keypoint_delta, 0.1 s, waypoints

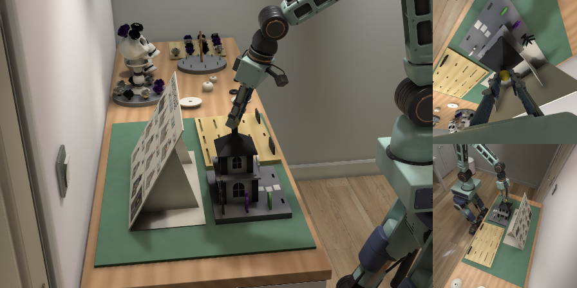R 24 669 1546, -34 93 14, -40 -1 -92, 25. Base. Camera 918, -2 43 90, 100 4 0

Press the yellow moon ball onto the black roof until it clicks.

R499515499493501478514502524 B500500500
